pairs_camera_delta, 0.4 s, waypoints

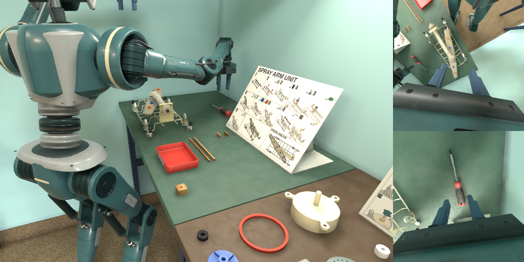R 135 -218 1268, 0 91 42, 91 -17 37, 41. L -275 -495 1004, -2 91 42, -94 -16 31, 52. Base. Camera 466, 0 -91 -42

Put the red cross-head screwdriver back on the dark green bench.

R: position x=+0 y=-3 z=-1 rotation rx=-0.1 ry=+0.0 rz=+0.0 | L: position x=+0 y=+0 z=+0 | base forward=+0 left=+0 turn_left=+0.0
